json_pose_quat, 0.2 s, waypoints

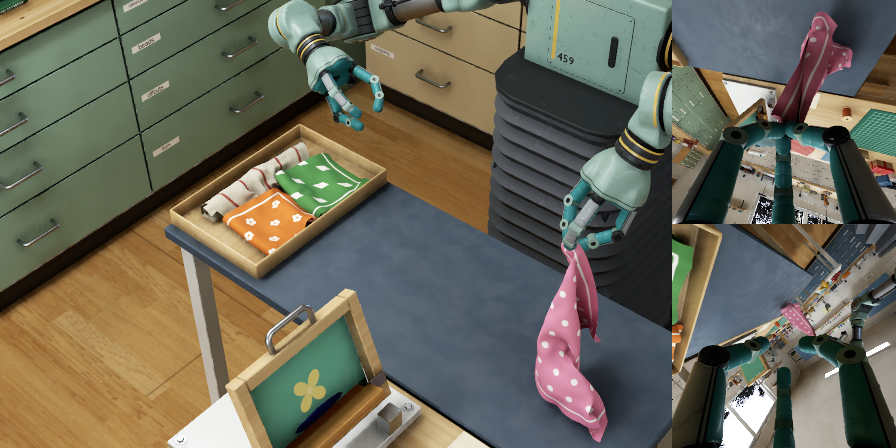R 428 -258 180, 21 91 -35, -15 38 91, 39, tips 0 -27 147, 24 14 147, -24 14 147. L 588 283 295, 42 -25 -87, -46 77 -44, 0, tips 0 9 144, 6 -4 142, -5 -4 142. Base. Camera 1591 826 1324, -53 -53 -66, -68 73 -5
{"right": {"position": [0.428, -0.258, 0.180], "rotation": [0.127, -0.002, 0.821, 0.556], "gripper": 0.039, "thumb": [0.000, -0.027, 0.147], "index": [0.024, 0.014, 0.147], "middle": [-0.024, 0.014, 0.147]}, "left": {"position": [0.588, 0.283, 0.295], "rotation": [0.170, -0.283, 0.925, -0.185], "gripper": 0.000, "thumb": [0.000, 0.009, 0.144], "index": [0.006, -0.004, 0.142], "middle": [-0.005, -0.004, 0.142]}, "base": [0.000, 0.000, 0.000]}

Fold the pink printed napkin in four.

{"right": {"rotation": [0.127, -0.002, 0.822, 0.555], "index": [0.025, 0.014, 0.147], "middle": [-0.024, 0.014, 0.146]}, "left": {"position": [0.578, 0.271, 0.320], "rotation": [0.169, -0.252, 0.936, -0.177], "thumb": [0.000, -0.002, 0.138], "index": [-0.005, 0.003, 0.135], "middle": [0.007, 0.004, 0.134]}}
